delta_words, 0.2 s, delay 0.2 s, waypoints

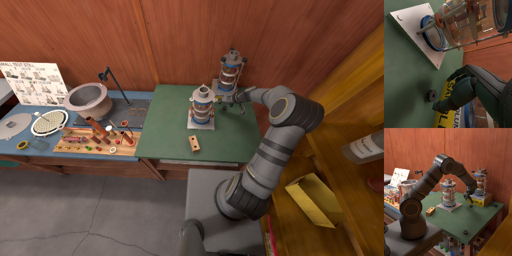R 211 603 563, 15 91 38, -93 0 37, 38, tips 13 5 105, 13 74 105, 5 37 62. Base. Camera 667, 0 84 54, 100 0 0

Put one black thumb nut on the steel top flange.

R right 10 down 40 away 15 tipaway 0 close 10t500506500i500491500m500500500 B500500500
